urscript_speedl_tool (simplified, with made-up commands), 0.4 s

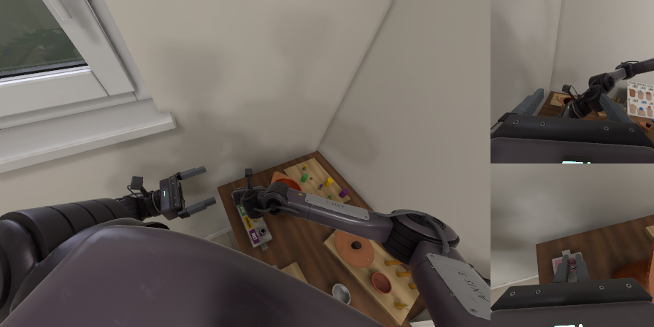R -3 613 329, -14 75 64, 98 0 22, 13. L -113 412 236, 92 -4 38, 38 -11 -92, 110. Base. Camera 697, 0 80 60, 100 0 0

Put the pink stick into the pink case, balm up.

right: speedl(in_tool([-0.024, 0.002, 0.029, 0.00, 0.00, 0.00]), a=5)
right: rq_move(231)
left: speedl(in_tool([0.000, 0.000, 0.000, 0.00, 0.00, 0.00]), a=5)
left: rq_move(0)
set_base([0.000, 0.000, 0.000])
